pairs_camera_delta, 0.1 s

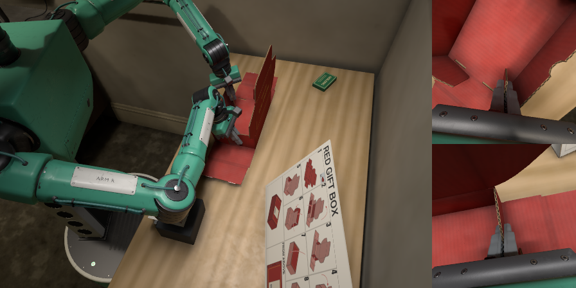R 83 -13 1092, 55 63 54, -34 77 -54, 2. L 66 -187 1202, 32 63 70, -94 28 18, 2. Base. Camera 905, -8 -60 -80

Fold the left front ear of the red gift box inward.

R: position x=+1 y=+3 z=+3 rotation rx=-0.3 ry=-0.6 rz=+0.4 grip=-2 | L: position x=+3 y=+0 z=+1 rotation rx=-1.2 ry=-2.6 rz=-2.0 grip=-2 | base forward=+0 left=+0 turn_left=+0.0
